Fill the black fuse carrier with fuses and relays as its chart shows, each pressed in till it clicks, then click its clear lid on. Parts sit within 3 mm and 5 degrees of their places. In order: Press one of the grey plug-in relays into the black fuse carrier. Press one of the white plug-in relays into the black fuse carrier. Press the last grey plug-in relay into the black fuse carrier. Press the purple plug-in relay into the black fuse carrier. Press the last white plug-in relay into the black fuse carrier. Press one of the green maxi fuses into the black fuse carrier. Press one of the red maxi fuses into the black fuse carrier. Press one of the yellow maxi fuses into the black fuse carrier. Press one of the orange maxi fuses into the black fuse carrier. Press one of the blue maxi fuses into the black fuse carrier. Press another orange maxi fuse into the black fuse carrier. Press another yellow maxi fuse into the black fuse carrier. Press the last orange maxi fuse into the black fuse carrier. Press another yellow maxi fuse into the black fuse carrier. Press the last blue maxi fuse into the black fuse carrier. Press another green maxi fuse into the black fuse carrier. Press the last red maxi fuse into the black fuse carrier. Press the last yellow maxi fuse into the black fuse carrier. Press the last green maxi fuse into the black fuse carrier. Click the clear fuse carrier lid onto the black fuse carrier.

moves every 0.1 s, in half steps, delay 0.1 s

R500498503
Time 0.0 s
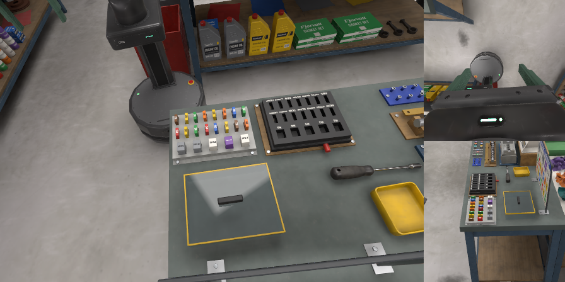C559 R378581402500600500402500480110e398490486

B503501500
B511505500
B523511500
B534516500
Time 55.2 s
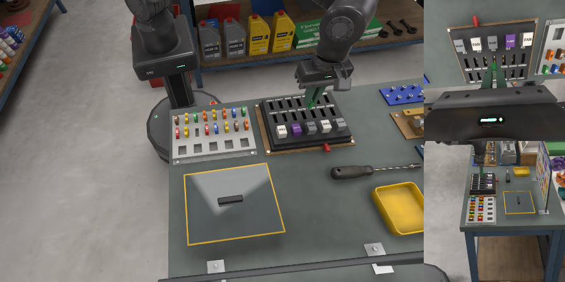C559 R566622352499600500400499491008e509526411

R573518507
R546530506
R520528503
R504518501
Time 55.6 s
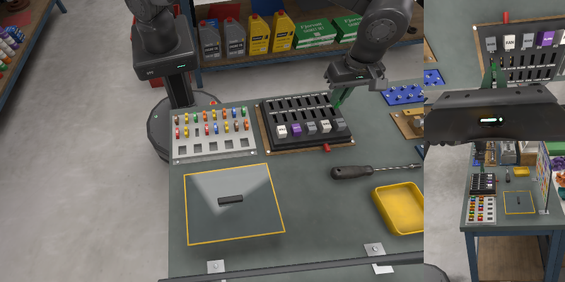C559 R580627353499600500400499491008e516536411

R499508502
hold
hold
hold
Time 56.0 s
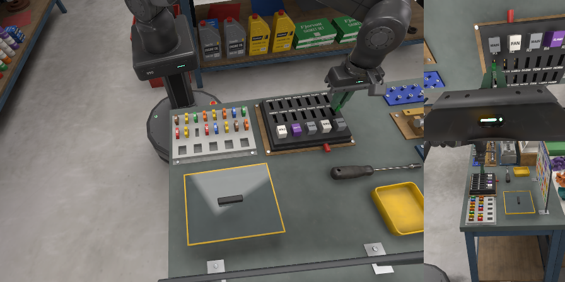C559 R581629353500600500400500491008e517536411

R496504502
R496512502
R497516500
R497516500
R497518500
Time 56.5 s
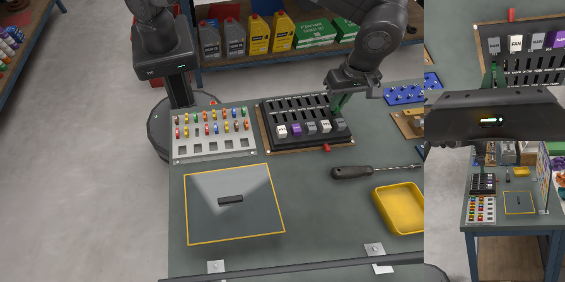C559 R581632353500600500400500491008e517537410

R499522502
R499520502
R499524502
R497522500
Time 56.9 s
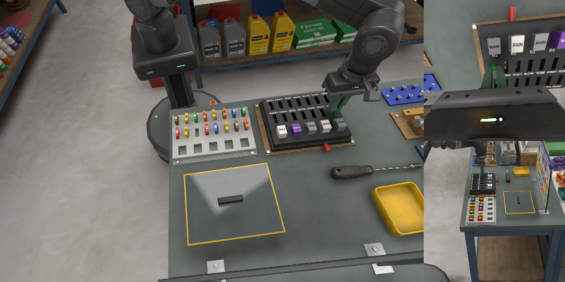C559 R581634353500600500400500491008e518539410

hold
R497508500
R497500500
hold
hold
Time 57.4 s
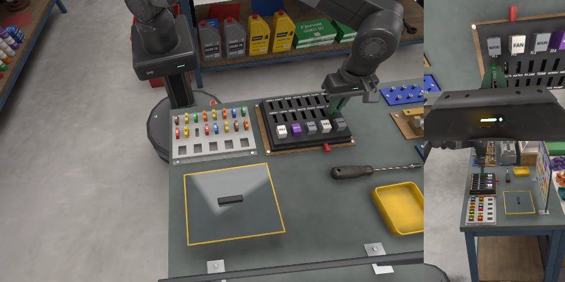C559 R581635353500600500400500491008e518539410

R499500502498500499511
hold
hold
hold
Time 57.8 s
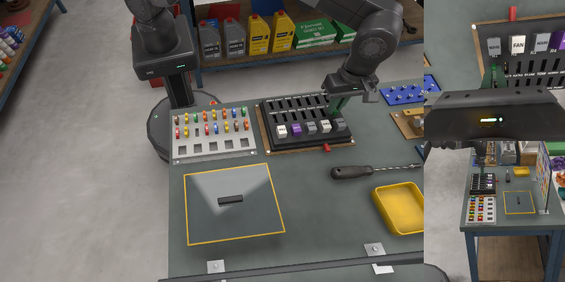C559 R581635353500600500400500491019e518538410

R496490502
R496480502
R487470500
R468460498
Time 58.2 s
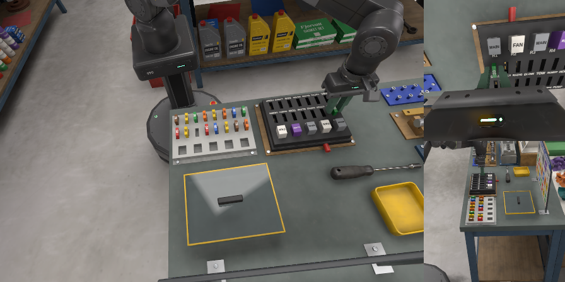C559 R580632353500600500400500491019e516536410

R441464497
R413480494
R394494492
R391496492
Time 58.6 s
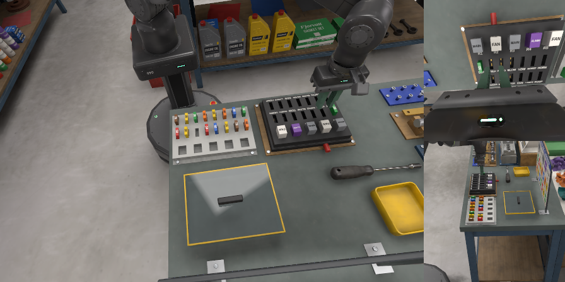C559 R565627351500600500400500491019e506524411

R391498492
R389498491
R389498491
R391498492
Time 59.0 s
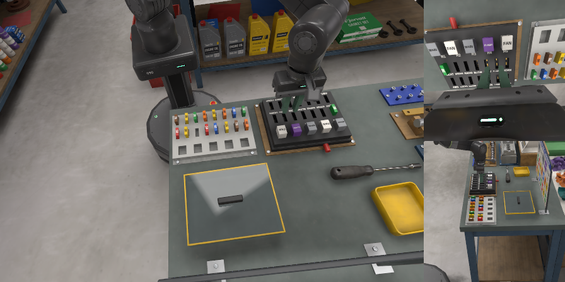C559 R541627349501600500400501491019e493514410

R391498492
R391498492
R388498493
R388498493
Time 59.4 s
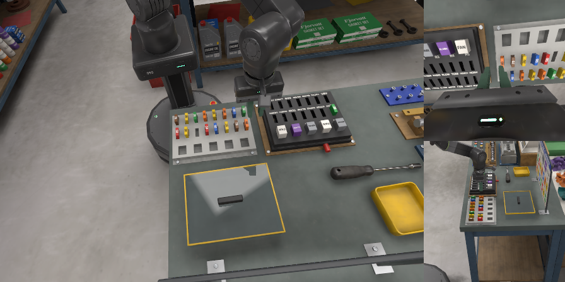C559 R517627347501600500400501491019e481508410

R394500492
R398504493
R413512494
R437524496
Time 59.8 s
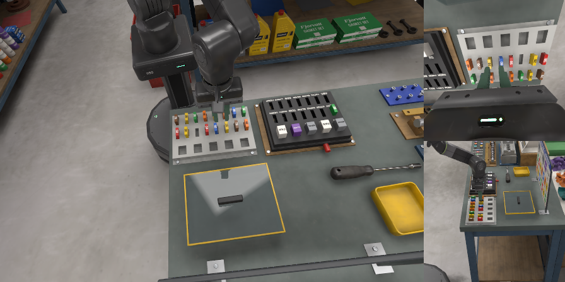C559 R494628345501600500400501491019e471504408

R463528499
R484524500
R496514502
hold
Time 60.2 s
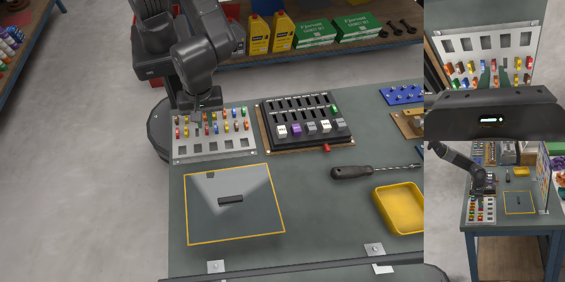C559 R487634345500600500400500491019e471506405

R499500502
hold
hold
R500510503
R500520503
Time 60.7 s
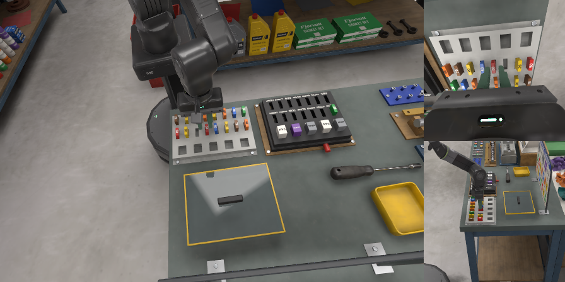C559 R487634345500600500400500491019e471507404

R500522500
R499518502
R499510502
R499504502
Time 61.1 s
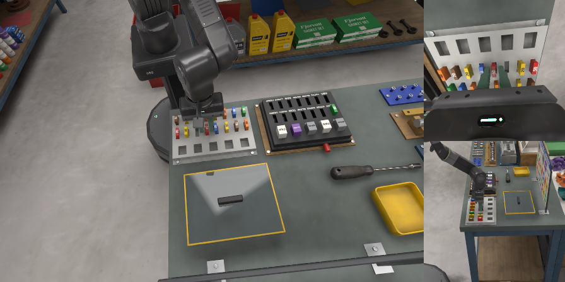C559 R487639345500600500400500491019e472509402

R499502502
hold
hold
R499498502500500500481
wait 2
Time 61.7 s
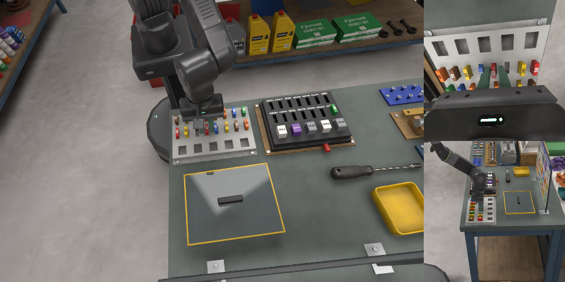C559 R487639345500600500400500491019e473509402

hold
hold
hold
R499494502
R499484502
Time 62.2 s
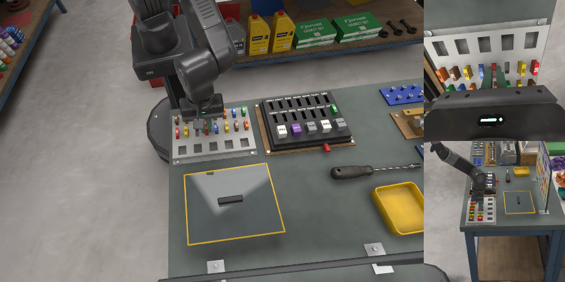C559 R487639345500600500400500491008e472509402

R499464502
R499440502
R518430504
R552434506
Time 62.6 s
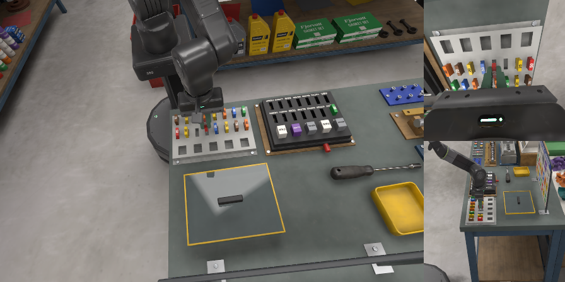C559 R488630345500600500400500491008e469504408

R582454509
R599478510
R607494511
R609498510
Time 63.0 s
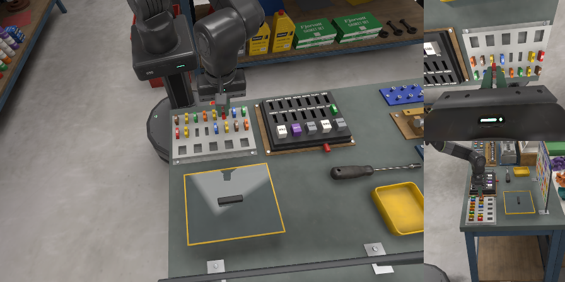C559 R507622347499600500400499491008e478505412

R609498510
R607500511
R605500512
R607498511
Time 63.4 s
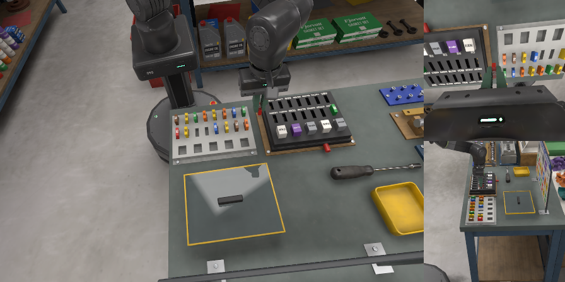C559 R531622348499600500400499491008e490511412

R607498511
R607498511
R604500511
R599502510
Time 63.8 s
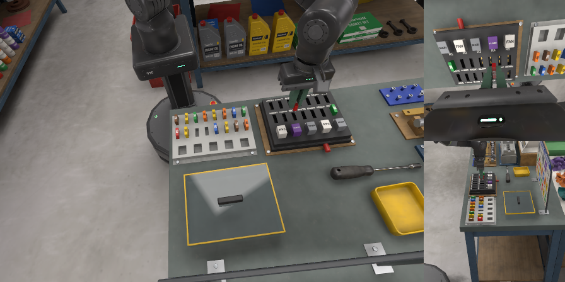C559 R556622351499600500400499491008e503521412

R585512509
R561526507
R533530503
R512524502
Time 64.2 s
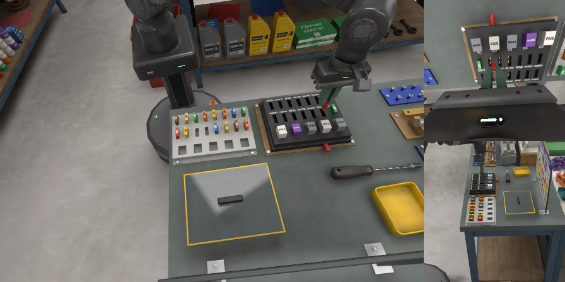C559 R573626352499600500400499491008e512530411

R502512501
R498504503
hold
R497498500
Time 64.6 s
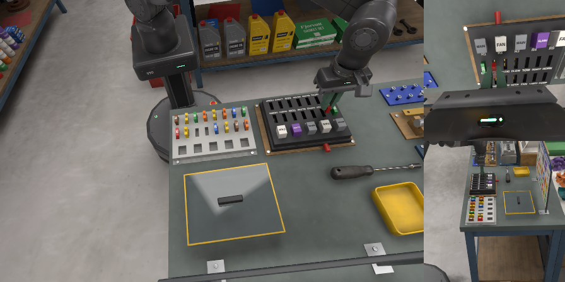C559 R574629352500600500400500491008e513531411

hold
hold
R498504503
R498510503
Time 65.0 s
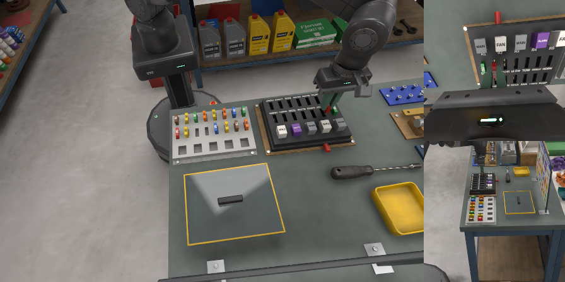C559 R574629352500600500400500491008e513531411

R497512500
R497514500
R498516503
R499520502
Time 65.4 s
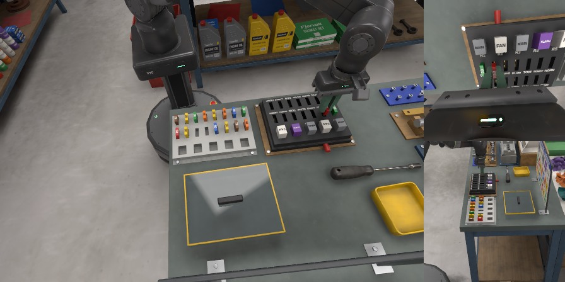C559 R574632352500600500400500491008e514533410

R499522502
R499522502
R499522502
R499514502
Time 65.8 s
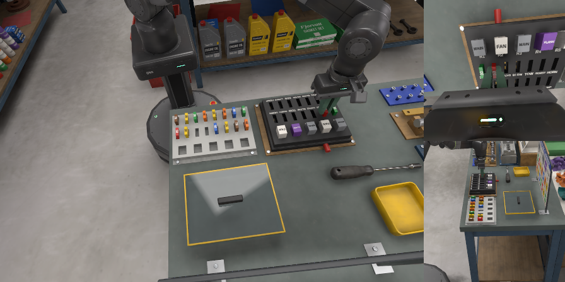C559 R574634352500600500400500491008e514534410

R499506502
R499498502
R498496503
hold
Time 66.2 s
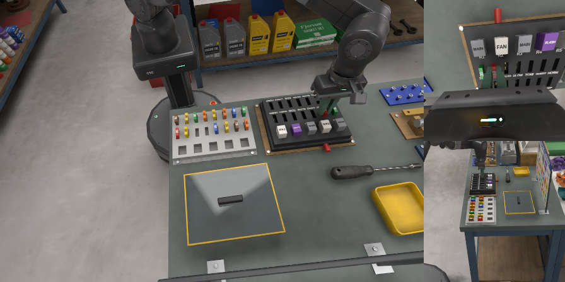C559 R574634352500600500400500491008e514534410

hold
R499496502500500500511
hold
hold
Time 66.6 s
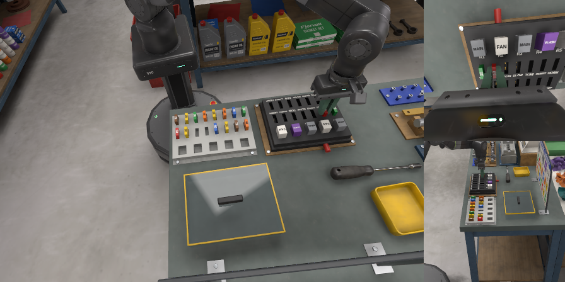C559 R574634352500600500400500491008e514534410

hold
hold
hold
R496494502
R496482502
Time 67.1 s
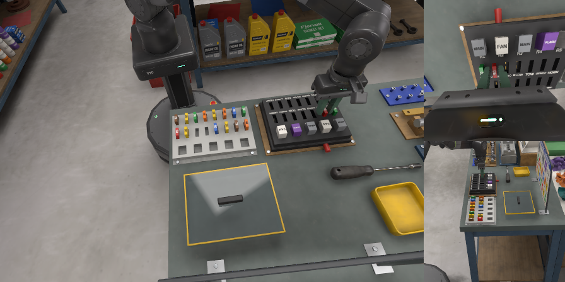C559 R574634352500600500400500491019e514533410

R484470500
R466462498
R437468496
R410484495
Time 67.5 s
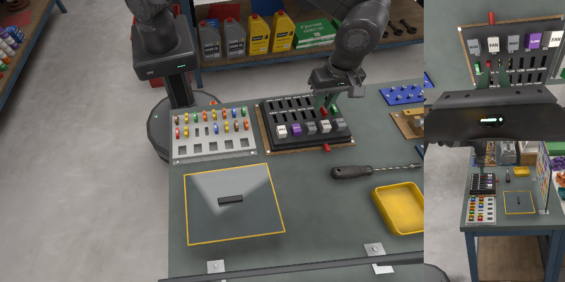C559 R566627352500600500400500491019e508526411

R392494491
R388496493
R388498493
R388498493
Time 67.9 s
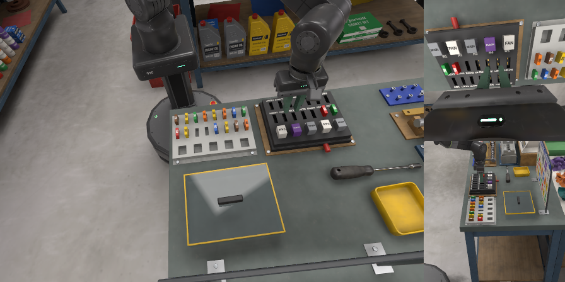C559 R542627350500600500400500491019e495516410

R387498492
R387498492
R391500492
R397502492
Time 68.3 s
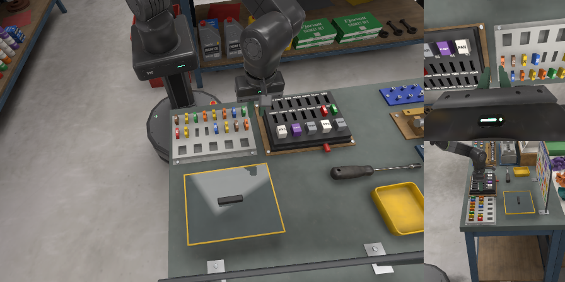C559 R518627348500600500400500491019e483509410

R411512493
R434524496
R460528499
R482524501
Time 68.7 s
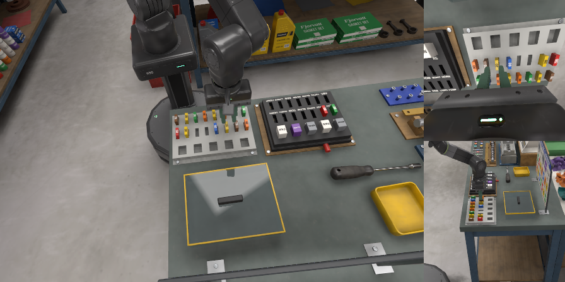C559 R503632346500600500400500491019e477508407

R494516501
hold
hold
R500498503
hold
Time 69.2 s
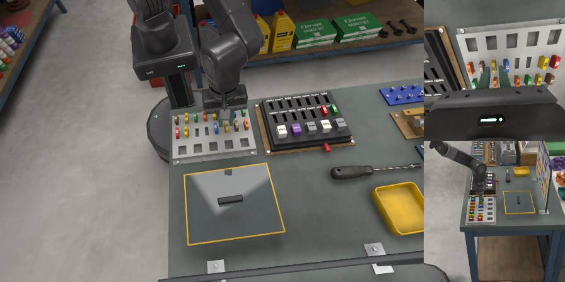C559 R502634346500600500400500491019e478509406

R499504502
R499516502
R499522502
R499520502
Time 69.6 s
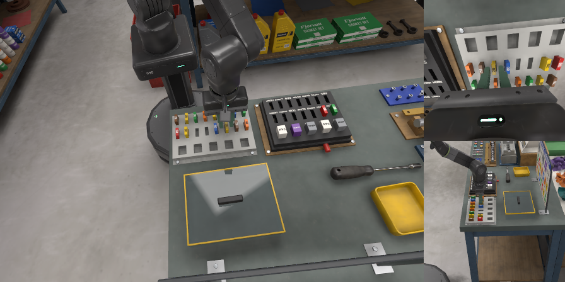C559 R503637346500600500400500491019e479510404

R499514502
hold
R498502503
R498500503500500500481
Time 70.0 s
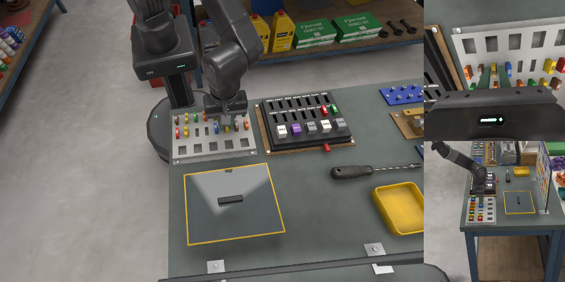C559 R503639346500600500400500491019e480511403

R497500500
hold
hold
R499498502
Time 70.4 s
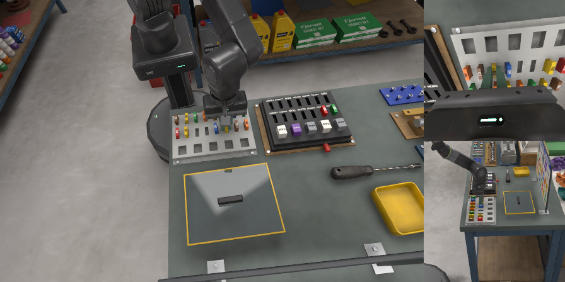C559 R502639346500600500400500491008e480511403

hold
R499496502
R499490502
R499478502
R499460502
R503442502
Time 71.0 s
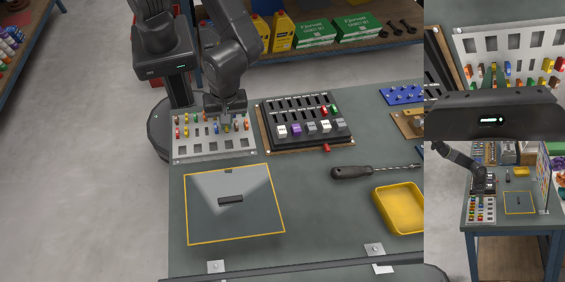C559 R502636346500600500400500491008e478509406

R522434505
R546436506
R573458507
R592480509
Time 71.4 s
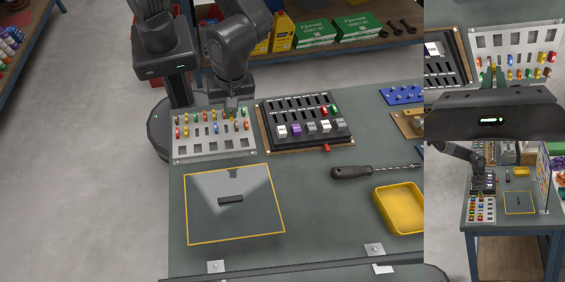C559 R510623347500600500400500491008e479506411

R599494510
R599498510
R598500509
R598498509
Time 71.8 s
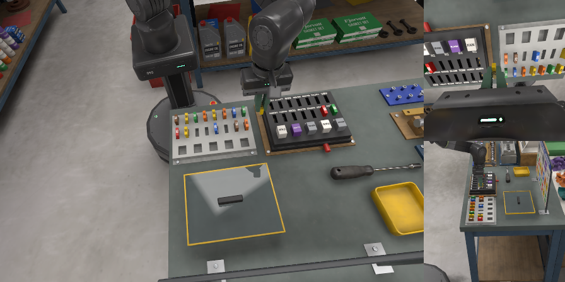C559 R532622349499600500400499491008e490512412

R599498510
R598500512
R589504510
R579508509
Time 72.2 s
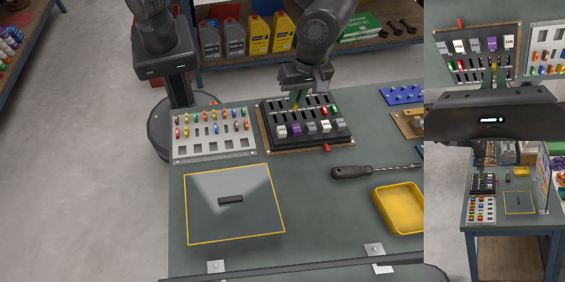C559 R555622351499600500400499491008e502520412

R559520506
R537528504
R516526502
R502518501
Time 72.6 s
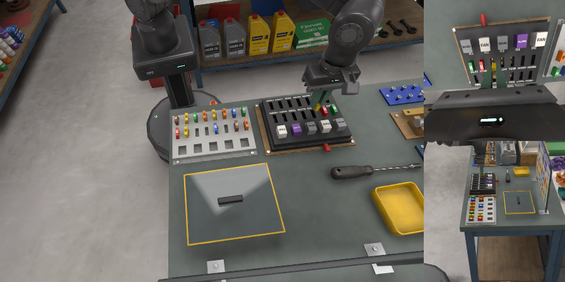C559 R567627352499600500400499491008e509527411

hold
hold
R499498502
hold
